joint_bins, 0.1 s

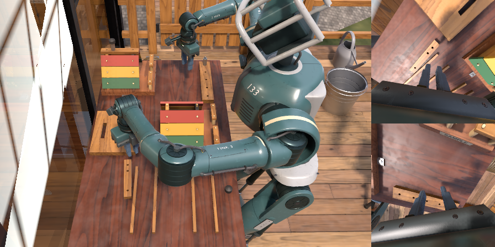R joints 83 99 -89 124 -93 84 -6, 301 -429 106, 0 0 -100, 52 -86 0, 38. L joints 98 22 -104 87 -82 80 8, 493 70 120, 1 1 -100, -83 -56 -1, 15. Torso joints 387. Base. Camera 337 874 1098, -2 -69 -72, -100 1 2

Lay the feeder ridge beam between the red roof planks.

128 128 128 128 128 128 128 87 128 128 128 128 128 128 128 34 128 128 128 128
